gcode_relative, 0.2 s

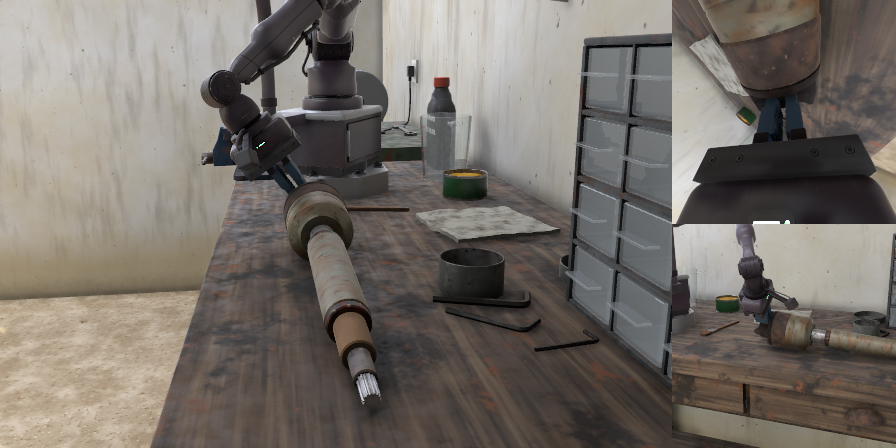R 132 -409 974, 45 35 -82, -73 -38 -57, 8. Camera 626 -1290 1169, -42 87 -25, 90 43 -2

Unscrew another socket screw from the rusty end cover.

G91 G1 X6.7 Y4.1 Z1.9 A-2.1 B3.9 C-0.1 S0.2
